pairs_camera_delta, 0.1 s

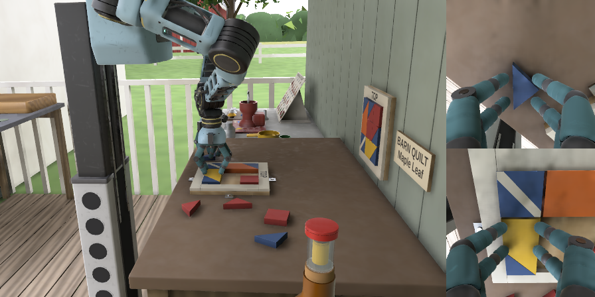R -30 61 1196, 3 96 29, 100 0 -9, 34, tips 19 -25 131, 19 26 130, -19 25 130, -19 -25 130. L -47 15 1403, 3 96 29, 70 18 -69, 29, tips 19 23 131, 19 -23 131, -19 -23 131, -19 23 131. Base. Camera 446, -3 -96 -29

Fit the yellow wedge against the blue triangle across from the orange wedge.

R: position x=+0 y=+1 z=+0 grip=-15 thumb thumb_x=+0 thumb_y=+4 thumb_z=-1 index index_x=+0 index_y=-9 index_z=-2 middle middle_x=+0 middle_y=-9 middle_z=-2 ring ring_x=+0 ring_y=+9 ring_z=-2 | L: position x=+0 y=+0 z=+0 rotation rx=+0.1 ry=+0.0 rz=+0.0 grip=-8 thumb thumb_x=+0 thumb_y=-4 thumb_z=+0 index index_x=+0 index_y=+5 index_z=+0 middle middle_x=+0 middle_y=+5 middle_z=+0 ring ring_x=+0 ring_y=-5 ring_z=+0 | base forward=+0 left=+0 turn_left=+0.0
